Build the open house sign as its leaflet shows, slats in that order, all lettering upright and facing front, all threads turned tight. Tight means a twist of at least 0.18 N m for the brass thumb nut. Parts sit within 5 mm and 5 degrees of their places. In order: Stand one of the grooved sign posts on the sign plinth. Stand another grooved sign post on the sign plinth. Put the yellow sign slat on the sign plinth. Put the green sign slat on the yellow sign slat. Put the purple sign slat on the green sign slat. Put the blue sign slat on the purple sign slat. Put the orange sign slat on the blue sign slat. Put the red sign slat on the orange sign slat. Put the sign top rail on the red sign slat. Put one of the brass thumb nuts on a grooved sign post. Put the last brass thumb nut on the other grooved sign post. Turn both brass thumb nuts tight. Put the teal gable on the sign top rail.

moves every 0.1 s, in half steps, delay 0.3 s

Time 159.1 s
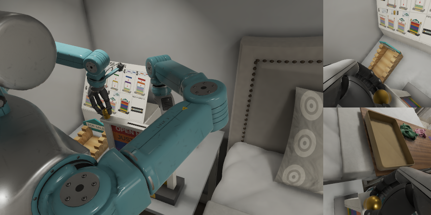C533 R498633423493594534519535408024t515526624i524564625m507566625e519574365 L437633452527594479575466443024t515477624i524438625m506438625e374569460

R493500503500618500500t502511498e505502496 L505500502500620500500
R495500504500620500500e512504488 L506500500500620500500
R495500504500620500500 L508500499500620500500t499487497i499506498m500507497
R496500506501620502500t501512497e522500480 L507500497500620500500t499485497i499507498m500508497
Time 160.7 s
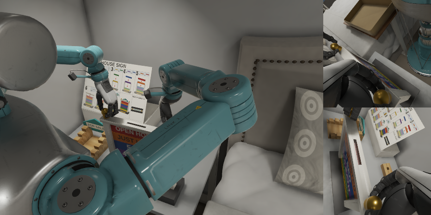C533 R498633424503594466491534593023t515527624i524564625m506566625e528565353 L437633452476594524432466565024t515477624i524439625m507438625e364575460

R505500496500620500500 L494502500501620502500t499486497
R505500496500620500500t502513497i499495499m500491497e473480522 L493502503501620502500t499484496i499506498m499508497
R502500495500620500500t501512497i499496499m500492497 L493502505501620502500t499482495i499507497m499509496e526496500
R501500493500622500500t502514497i499495499m500491497 L496500506501620502500e522494500
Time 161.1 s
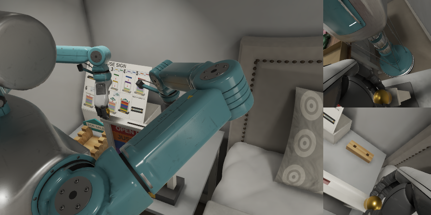C533 R499633423476594475566534567023t515527624i524564625m506566625e525559354 L437633451503594534507466594024t515477624i524439625m507438625e370576461

R500500494500620500500t502516496i499494498 L496500506502620499500
R500500494500620500500i499493498m499490496e472502527 L499500507502620499500e504498498
R498500494500612500500t501512497i499495499m500492498 L500500506500612500500t499489498i499504499m500506498
R497500497500572500500t500504499i500498500m500497499 L502500504501570502500t500496499i500501499m500502499
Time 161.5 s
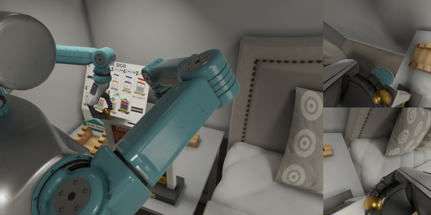C533 R499633423466594503594534492023t515527624i524564625m506566625e519555359 L437633452528594520576466555023t515476624i524439625m506438625e376575461

Rt500499500i500501500m500501500 L500500500502526499500t500501500i500499500m500499500
Rt500498500i500501500 Lt500501500i500499500
Rt500498500i500502500m500502500 L500500500500500500500t500502500i500499500m500498500
Rt501498500i500503500m500503500 Lt500502500i500498500m500497500
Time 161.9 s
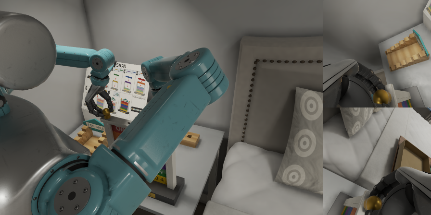C533 R499633423475594523570534437025t514526624i524564625m506566625e515556364 L437633452534594499594466498025t515477624i524437625m506437625e376575461

Rt501495500i500507500m500506500 Lt500506500i500492500m500492500
Rt501496500i500507500 Lt500504500i500491500m500491500
Lt500501500
Lt500498500m500497500
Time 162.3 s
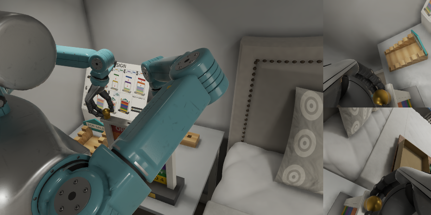C533 R499633423475594523570534438029t515524624i524567625m506569625e515556364 L437633452534594499594466498029t515479624i524436625m506435625e376575461

R502500499500492500500 L500500500500492500500
R503500503500452500500 L501500497500452500500t500498500e500494500
R502500506500408500500 L502500495500408500500
R503500507500386500500e522494475 L503500492500386500500
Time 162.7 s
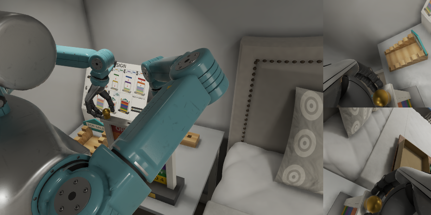C533 R499633423474594523571534438038t515520624i524573625m506573625e515556364 L437633452534594500594466498039t515481624i524427625m506427625e376575461

R500500506500382500500e522494475 L504500494500382500500
R499500507500380500500 L505500496500380500500
R497500508500380500500 L505500496500380500500
R498500505500382500500e528514475 L506500498500380500500e472498501
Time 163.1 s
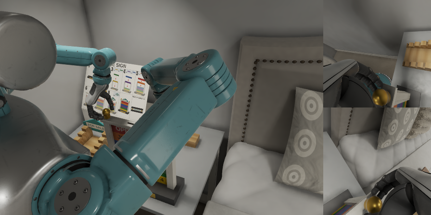C533 R499633423466594502594534494038t515520624i524573625m506573625e518556361 L437633452527594521575466556038t515480624i524427625m506427625e376575461

R495500504500382500500 L506500500499380498500
R494500502500380500500 L506500500499380498500
R494500502500380500500e521530483 L507500501500382500500e468492496
R494500502500380500500 L506500504500382500500
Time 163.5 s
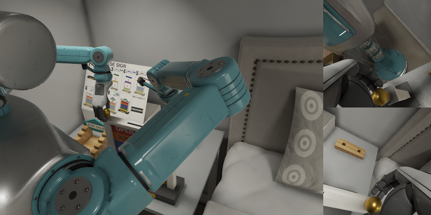C533 R498633424479594473557534574038t515520624i524573625m506573625e525559354 L437633452498594535495465594038t515480624i524427625m506427625e371575461

R494500500500380500500 L504500505499380498500
R492500497500380500500e504534505 L502500506499380498500
R494500496500380500500 L503498507500380500500
R496500495500380500500 L500498506500380500500
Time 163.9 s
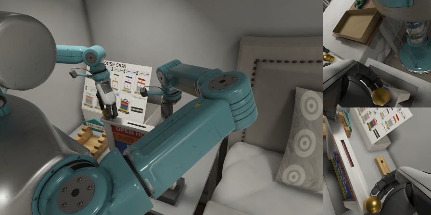C533 R498633424508594466480535592038t515520624i524573625m506573625e528566353 L438633452472594521425465556038t515480624i524427625m506427625e364574460

R498502494500380500500e486528523 L500502506499380498500e485488500
R498500494500380500500 L499500507499380498500
R497500493500380500500 L496498506499380498500
R500500494500380500500e476514530 L495500504500380500500
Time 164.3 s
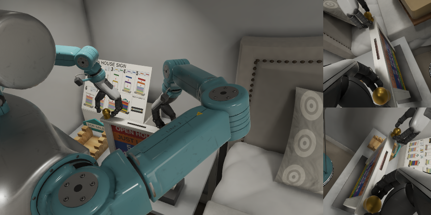C533 R498633423530594484417534544038t515520624i524573625m506573625e527573356 L438633452466594493409465479038t515480624i524427625m506427625e360572459

R501500493499380498500 L495500504500380500500e523490503
R504500494499380498500 L495500504500380500500
R505500496500380500500 L494500502502380499500
R505502496500380500500e485494515 L493502499500380500500e539490505
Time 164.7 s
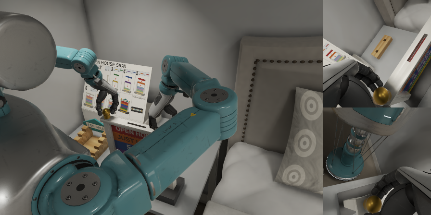C533 R498633423531594513413534464038t515520624i524573625m506573625e522576362 L437633452484594469457465416038t515480624i524427625m506427625e362570459

R507500497500382500500 L493500499500380500500
R508498499499382498500 L494498496500382500500
R506500500500388500500e498488501 L496500495500390500500
R503500501500428500500 L497500497501428502500
